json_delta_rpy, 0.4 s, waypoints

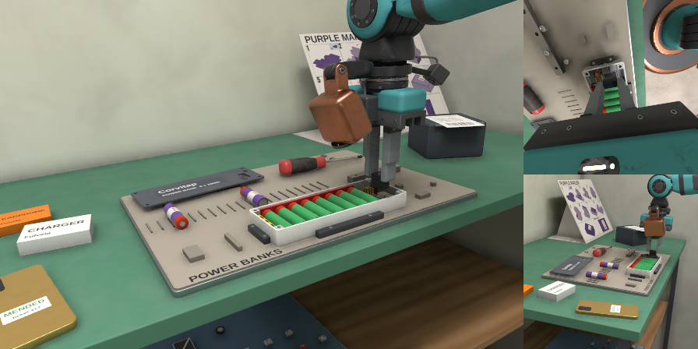R 426 -3 915, 0 0 -100, -100 5 0, 24. Camera 25 431 1106, 82 -47 -32, -51 -86 -5

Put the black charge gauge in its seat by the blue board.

{"arm": {"position": {"x": 0.9, "y": -0.1, "z": -15.9}, "rotation": {"roll": 0.0, "pitch": 0.1, "yaw": 0.5}, "grip": 0.00}}
